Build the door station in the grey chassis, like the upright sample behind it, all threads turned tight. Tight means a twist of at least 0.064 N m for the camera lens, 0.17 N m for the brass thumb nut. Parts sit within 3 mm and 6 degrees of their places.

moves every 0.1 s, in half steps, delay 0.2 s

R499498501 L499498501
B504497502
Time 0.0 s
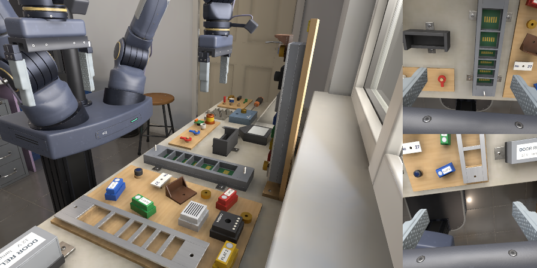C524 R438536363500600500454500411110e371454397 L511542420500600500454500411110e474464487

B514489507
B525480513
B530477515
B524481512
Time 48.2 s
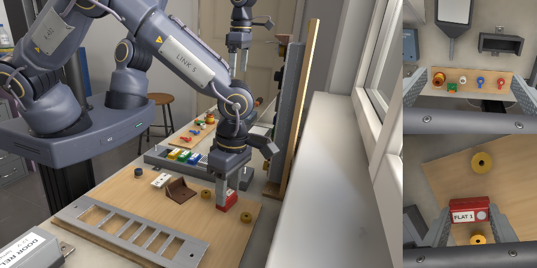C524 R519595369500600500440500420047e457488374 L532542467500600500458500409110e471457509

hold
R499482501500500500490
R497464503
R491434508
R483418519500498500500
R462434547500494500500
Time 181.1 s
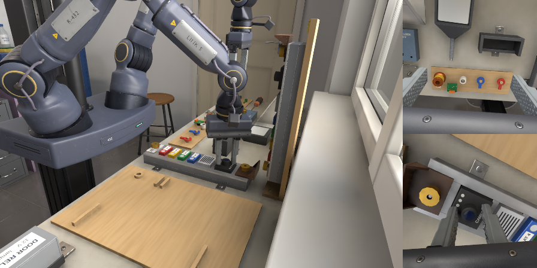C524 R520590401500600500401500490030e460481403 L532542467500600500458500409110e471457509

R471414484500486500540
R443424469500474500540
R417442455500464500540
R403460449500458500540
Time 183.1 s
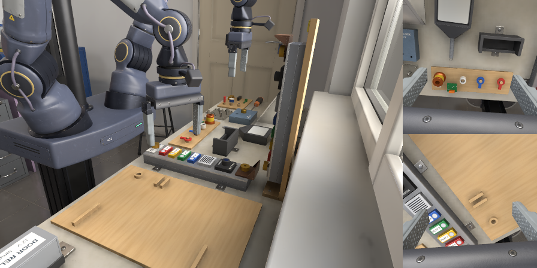C524 R488565383500600500419500442109e425458387 L532542467500600500458500409110e471457509

done
